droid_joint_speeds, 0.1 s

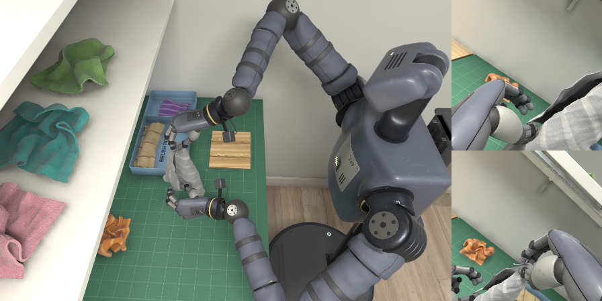R joints 132 22 -120 109 63 -57 93, 589 -31 1138, 34 4 -94, 93 10 34, 0, tips 15 43 123, 23 56 125, 6 56 124, -10 43 56, -22 42 51. L joints 45 32 -66 110 -9 -55 143, 606 4 964, 51 -79 -34, -84 -54 0, 20, tips 15 -29 125, 24 -64 125, 6 -64 125, -9 -40 67, -21 -39 60. Torso joints 676. Base. Camera 427 546 1840, 3 -63 -78, -100 -5 0

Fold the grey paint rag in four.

[0.00, 0.00, 0.00, 0.00, 0.01, 0.00, -0.01, 1.00, 0.000, 0.000, 0.000, 0.000, 0.000, 0.000, 0.000, 0.000, 0.000, 0.000, 0.000, 0.000, 0.000, 0.000, 0.000, 0.02, -0.03, 0.00, -0.05, 0.01, 0.01, -0.01, 0.79, 0.000, 0.000, 0.000, 0.000, 0.000, 0.000, 0.000, 0.000, 0.000, 0.000, 0.000, 0.000, 0.000, 0.000, 0.000, -0.002, 0.000, 0.000, 0.00]
